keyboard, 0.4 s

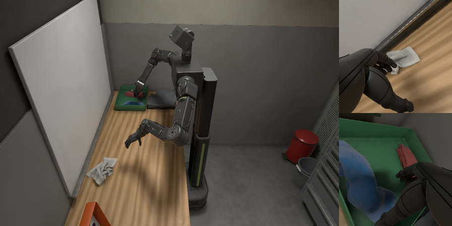R -280 1150 1799, 5 100 -8, -48 10 87, 81, tips 13 -11 103, 17 89 104, 3 89 106, -11 90 102, -23 87 86. L -214 1073 1100, 0 100 1, 99 0 11, 70, tips 12 2 104, 18 -81 106, 3 -81 105, -11 -81 102, -23 -80 89. Base. Camera 1254, 1 59 81, 100 -2 0

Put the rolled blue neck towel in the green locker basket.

R> d3 f8 w1 q2 L> x1
